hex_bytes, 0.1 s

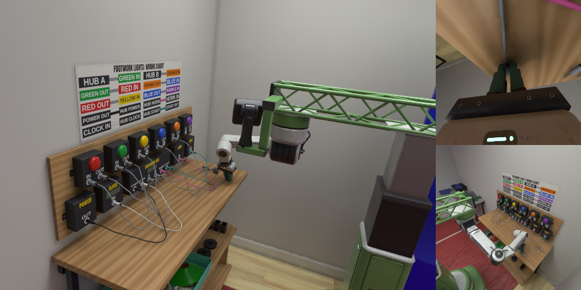R 126 732 1524, 22 91 36, -85 0 53, 14. Base. Camera 753, 3 33 94, 100 -9 0

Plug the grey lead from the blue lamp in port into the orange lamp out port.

7BB80974A7FD7E87C7FFF800800800
